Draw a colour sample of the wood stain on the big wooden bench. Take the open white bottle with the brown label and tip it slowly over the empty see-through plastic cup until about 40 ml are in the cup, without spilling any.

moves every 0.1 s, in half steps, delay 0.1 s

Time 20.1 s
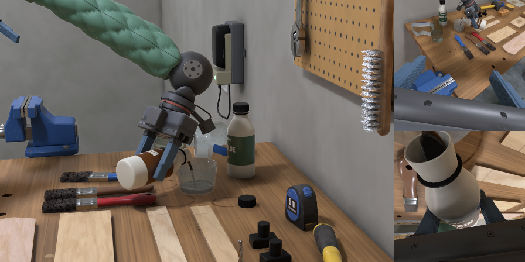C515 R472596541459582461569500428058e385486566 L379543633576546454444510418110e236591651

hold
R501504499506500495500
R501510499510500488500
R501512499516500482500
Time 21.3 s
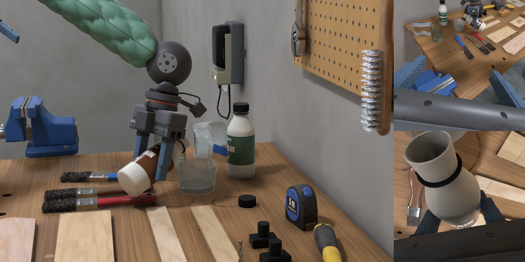C515 R473597542479596480569500428058e378476561 L379543633576546454444510418110e236591651

hold
hold
hold
R500496497501500499500
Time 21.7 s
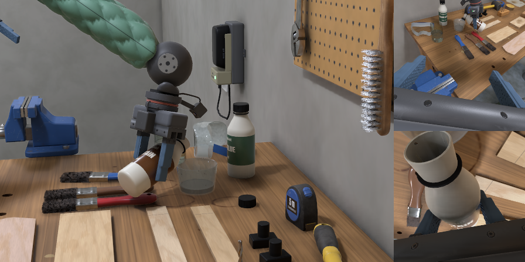C515 R473597542479596480569500428058e378476561 L379543633576546454444510418110e236591651

R502494496503500497500
R503490497506500495500
R504482499513500488500
R504476502518500481500
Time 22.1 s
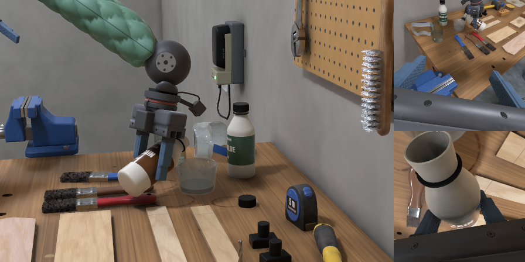C515 R474596542484598485569500428058e376473559 L380543633576546454444510418110e236591651

R504472502522500477500e482462473
R507468504523502475500e485456467
R518464505523506472500e487462468
R530462505522510471500
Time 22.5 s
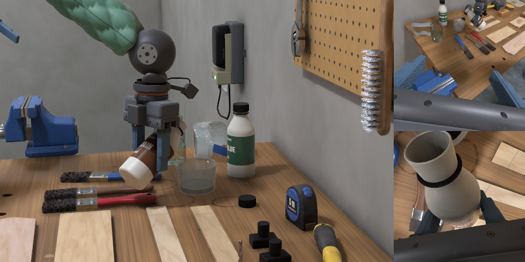C515 R475590543500600499568500427058e371462551 L379543633576546454444510418110e236591651

R544466506519510471500
R562468507521512469500
R576474505521512469500
R588480505521512469500
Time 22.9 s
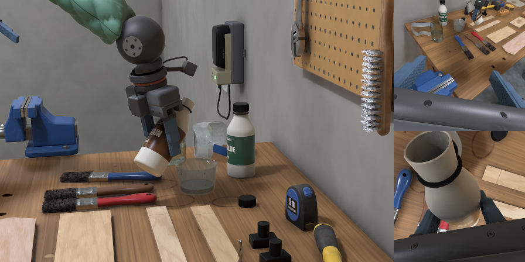C515 R488584545524596514561496421058e373455543 L379543633576546454444510418110e236591651

R596488506521512469500
R602494506521512469500e577502468
R603500507521512469500e572530504
R607504509521512469500e557564551
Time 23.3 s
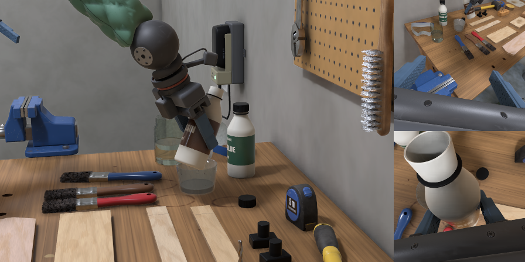C515 R506582547543587524554496416058e386454536 L380543632576546454444510418110e236591651

R604512509521512469500e541602596
R600516510521512469500e535626613
R597524510519512468500e541632602
R593530506518512469500e550630582 L497496497
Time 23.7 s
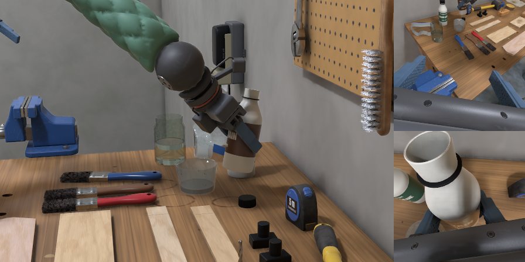C515 R530586549564570531545499411058e393474553 L380543633576546453444510418110e236591651

R581542501515508475500e553622562
R562548502510504485500e552606544
R537544501506502492500e539578529 L499496496
R518532499e526554519
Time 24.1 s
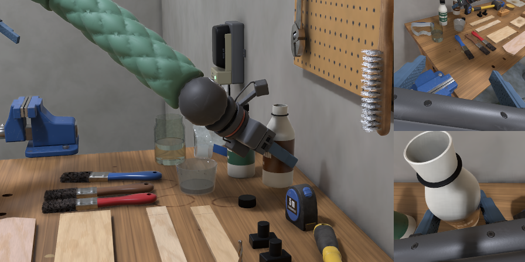C515 R543595550573560533541500409058e402492562 L380543633576546454444510418110e236591651

R504518499e515532510
R500510500e513524507
Re508518506
hold
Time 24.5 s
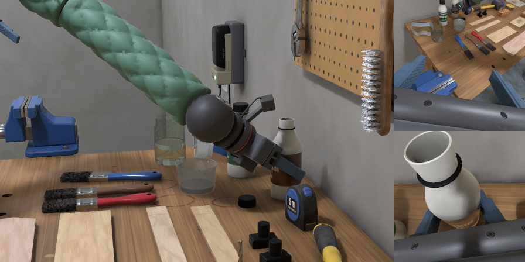C515 R544599550574559533540500409058e403496563 L379543632576546454444510418110e236591651

hold
hold
hold
hold
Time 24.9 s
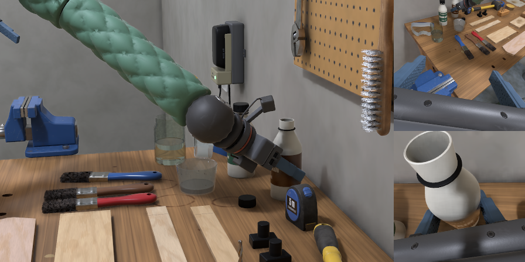C515 R544599550574559533540500409058e403496563 L380543633576546454444510418110e236591651

hold
R497496497
hold
hold
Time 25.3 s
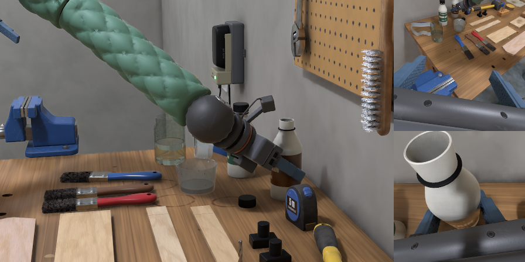C515 R544599550574559533540500409058e403496564 L380543632576546454444510418110e236591651

R499496499
hold
R499498499500500500533
hold
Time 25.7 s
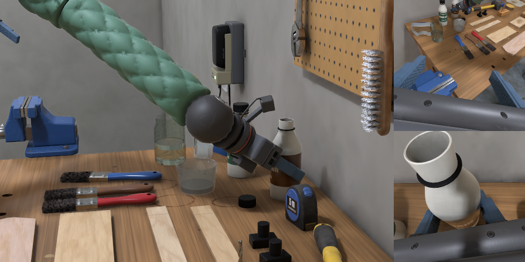C515 R544599550574559533540500409058e403496564 L380543632576546454444510418110e236591651

hold
hold
hold
hold
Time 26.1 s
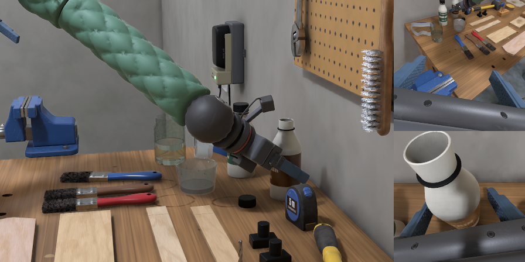C515 R544599550574559533540500409091e403496564 L380543632576546454444510418110e236591651

R497494497
R492488494
R482480490
R469468485e480482499
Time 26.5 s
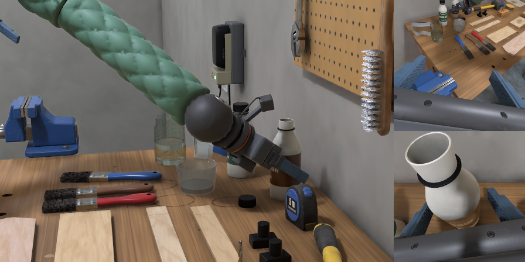C515 R543598550574559533540500409091e401494564 L380543633576546454444510418110e236591651

R457454480e469468496
R444442476e456458494
R437436471e449454493
R434432468e444450490
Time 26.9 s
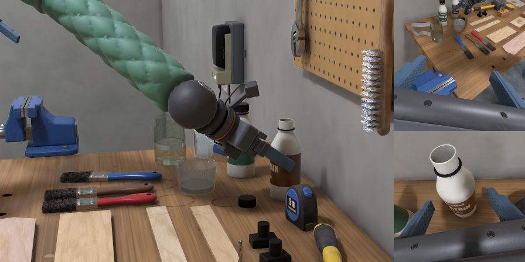C515 R531587545574559533540500409091e391484562 L379543632576546454444510418110e236591651

R434430468e441448487
R436434470e441450484
R446444474e451460486
R461458482e463474490
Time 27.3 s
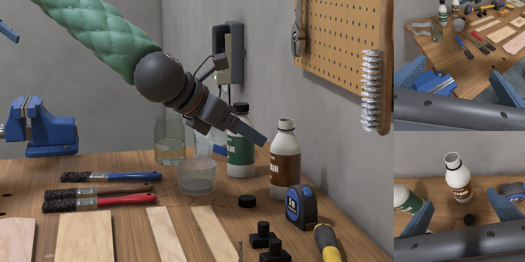C515 R518573539574559533540500409091e378472558 L379543632576546454444510418110e236591651

R479476487e482488495
R493492493
hold
hold
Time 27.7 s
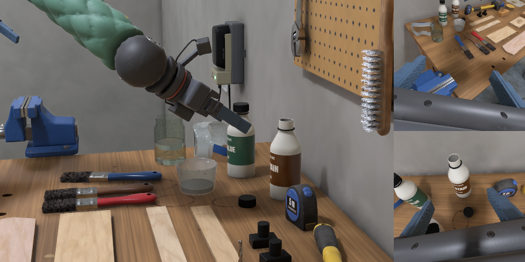C515 R515570538574559533540500409091e375470557 L379543633576546454444510418110e236591651

hold
hold
hold
R500498497
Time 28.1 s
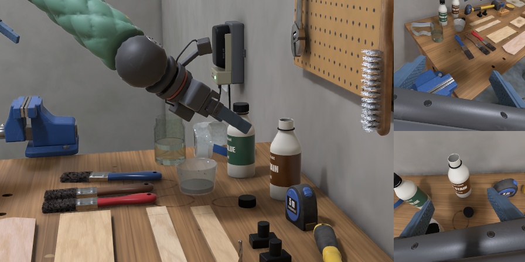C515 R515570538574559533540500409091e375470557 L379543633576546454444510418110e236591651

hold
hold
hold
hold
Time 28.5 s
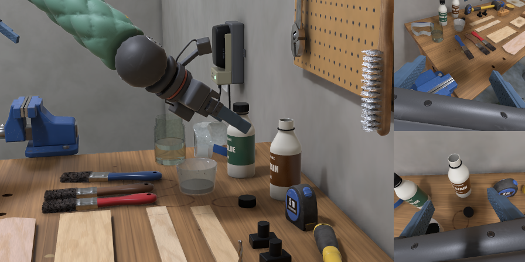C515 R515570538574559533540500409091e375470557 L379543633576546454444510418110e236591651

hold
hold
hold
hold
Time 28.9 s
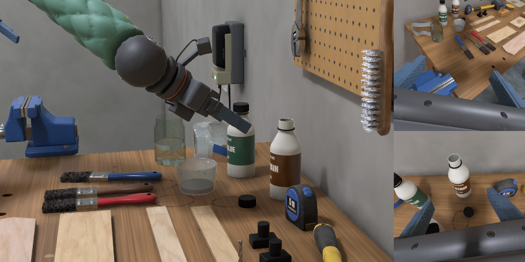C515 R515570538574559533540500409091e375470557 L379543633576546454444510418110e236591651

hold
hold
hold
hold
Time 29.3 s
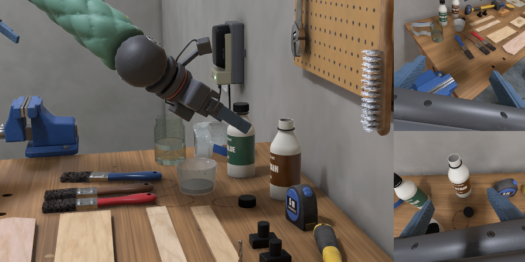C515 R515570538574559533540500409091e375470557 L379543633576546454444510418110e236591651

done
